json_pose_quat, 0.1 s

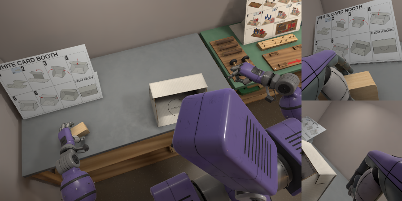R 461 -296 202, 49 26 -83, 73 39 56, 0, tips 21 44 80, 17 48 125, 6 44 74, -10 40 66. L 571 452 35, 45 -31 -84, -87 -35 -34, 71, tips 15 -4 125, 21 -91 126, 4 -91 125, -12 -92 122. Base. Camera 97 249 960, 46 -18 -87, -40 -92 -1
{"right": {"position": [0.461, -0.296, 0.202], "rotation": [0.150, 0.493, 0.820, 0.250], "gripper": 0.000, "thumb": [0.021, 0.044, 0.080], "index": [0.017, 0.048, 0.125], "middle": [0.006, 0.044, 0.074], "ring": [-0.010, 0.040, 0.066]}, "left": {"position": [0.571, 0.452, 0.035], "rotation": [0.011, -0.770, 0.572, -0.283], "gripper": 0.071, "thumb": [0.015, -0.004, 0.125], "index": [0.021, -0.091, 0.126], "middle": [0.004, -0.091, 0.125], "ring": [-0.012, -0.092, 0.122]}, "base": [0.000, 0.000, 0.000]}

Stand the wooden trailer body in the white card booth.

{"left": {"position": [0.570, 0.452, 0.036], "gripper": 0.074, "thumb": [0.015, -0.002, 0.125]}}
